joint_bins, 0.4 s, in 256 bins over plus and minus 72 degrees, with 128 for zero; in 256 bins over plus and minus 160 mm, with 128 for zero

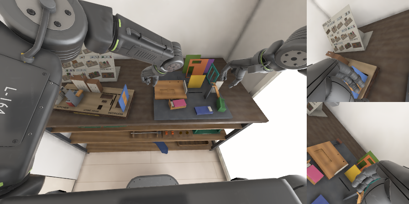R joints 134 85 -118 128 82 -69 35, 441 -309 294, 0 0 -100, 98 17 0, 29, tips 13 19 105, 20 60 105, 6 60 105, -8 34 56, -18 33 50. L joints 120 -7 -128 82 99 -81 130, 533 -16 215, 0 0 -100, -63 -78 0, 18, tips 13 -24 105, 20 -55 105, 5 -54 105, -8 -34 56, -18 -33 50. Torso joints 707. Base. Camera 126 -4 590, 61 -3 -79, -6 -100 0

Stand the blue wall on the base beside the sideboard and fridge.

128 128 128 128 128 128 129 92 128 128 128 128 128 128 128 128 128 128 128 128 128 128 128 128 128 128 129 128 128 128 56 128 128 128 128 128 128 128 128 128 128 128 128 128 128 128 128 146 96 147
